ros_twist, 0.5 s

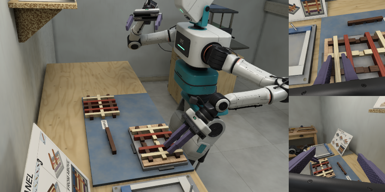R 395 87 435, 38 89 -23, 90 -42 -12, 128. L 367 530 70, 71 4 -71, 6 -100 1, 28. Base. Camera 686 1284 706, -23 -86 -46, -97 23 6

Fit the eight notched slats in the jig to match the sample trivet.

right_twist: {linear: {x: 0.000, y: 0.000, z: 0.000}, angular: {x: 0.00, y: 0.00, z: 0.00}}
right_gripper: {position: 0.128}
left_twist: {linear: {x: 0.090, y: -0.048, z: 0.020}, angular: {x: -0.01, y: 0.01, z: 0.63}}
left_gripper: {position: 0.038}
cmd_vel: {linear: {x: 0.000, y: 0.000}, angular: {z: 0.000}}
